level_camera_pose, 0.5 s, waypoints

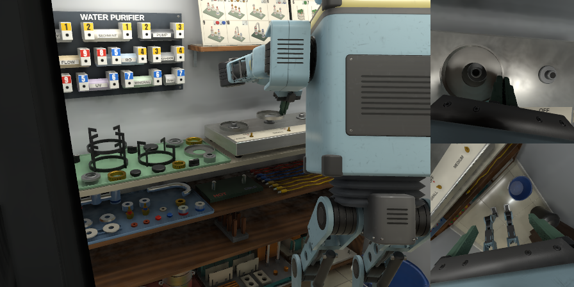R 549 234 1307, 0 100 0, 100 0 -2, 110. L 308 389 1576, -10 94 33, 95 0 30, 3. Base. Camera 1287, 0 33 95, 100 -1 0
R637559577500600500600500498110 L577597644490594533595500530003 B500500500

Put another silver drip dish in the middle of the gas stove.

L576603645489594533595500531000
